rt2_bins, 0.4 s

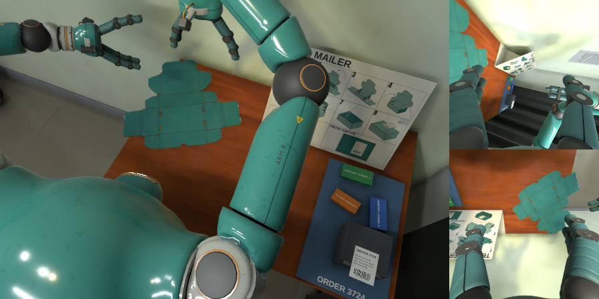R 506 -18 1141, 0 0 -100, 0 100 0, 126, tips 0 -75 146, 12 74 147, -12 74 147. L 524 194 1071, 51 -81 -29, 16 -24 96, 126, tips 0 75 145, 12 -74 147, -12 -74 147. Base. Camera 22 -250 1644, 43 17 -89, 34 -94 -1

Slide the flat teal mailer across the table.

0 128 128 128 128 128 128 0 128 128 128 128 128 128 128 128 128 122 201 36 165 188 232 0 128 128 128 128 128 128 128 128 128 128 128 128
